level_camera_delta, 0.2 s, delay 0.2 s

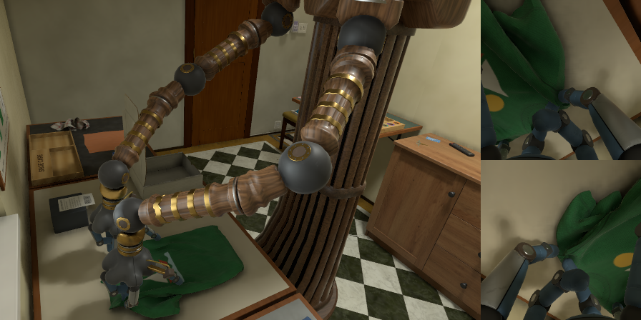R -339 772 769, -9 99 -5, 51 0 -86, 15, tips 0 -18 180, 146 0 157, 0 17 179, 26 0 113. L -236 770 592, -9 99 -5, 50 0 -86, 2, tips 0 7 177, 146 0 157, 0 -14 180, 26 0 113. Base. Camera 1568, 4 47 88, 100 -9 0

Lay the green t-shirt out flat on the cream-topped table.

R500500500500500500519t500489500i499500501m500509500r500500499 L500500500500500500498t500494497i500500500m500511494r500500499 B500500500
